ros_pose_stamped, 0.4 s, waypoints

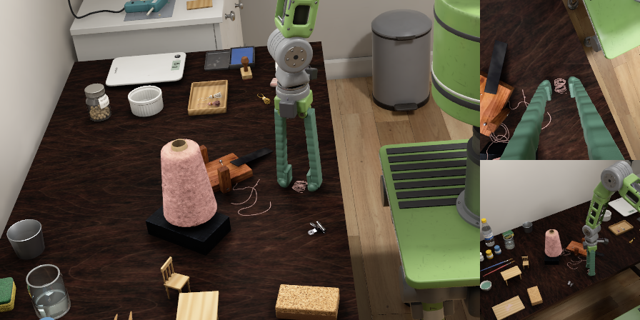R 217 -490 781, 0 0 -100, 34 94 0, 43. Camera 1666 -480 1824, -83 -8 -56, -2 99 -10
pose: {position: {x: 0.2166, y: -0.4903, z: 0.7808}, orientation: {x: 0.172, y: 0.985, z: 0.000, w: 0.000}}
gripper: {position: 0.0433}

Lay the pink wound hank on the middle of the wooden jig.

pose: {position: {x: 0.2166, y: -0.4902, z: 0.7806}, orientation: {x: 0.172, y: 0.985, z: 0.001, w: 0.000}}
gripper: {position: 0.0000}
